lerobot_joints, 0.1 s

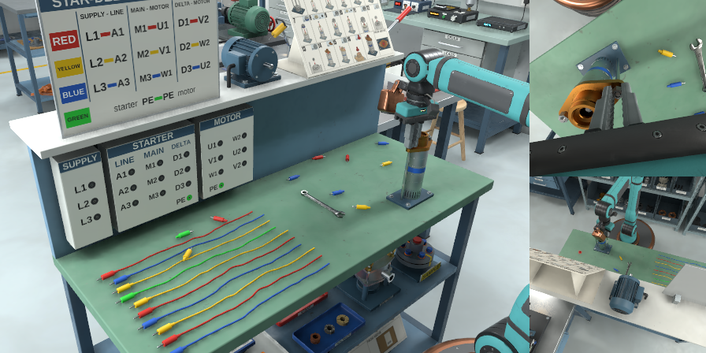R joints 4 -15 104 0 92 8, 495 -31 201, -1 0 -100, 21 98 0, 12. Base. Camera -304 1097 811, 70 -53 -48, -60 -80 2
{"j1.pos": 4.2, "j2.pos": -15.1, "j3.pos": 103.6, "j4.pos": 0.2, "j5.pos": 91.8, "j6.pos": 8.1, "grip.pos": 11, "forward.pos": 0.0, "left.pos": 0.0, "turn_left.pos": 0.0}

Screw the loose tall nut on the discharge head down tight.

{"j1.pos": 4.1, "j2.pos": -15.2, "j3.pos": 103.7, "j4.pos": 0.0, "j5.pos": 91.4, "j6.pos": 40.2, "grip.pos": 6, "forward.pos": 0.1, "left.pos": 0.0, "turn_left.pos": 0.0}
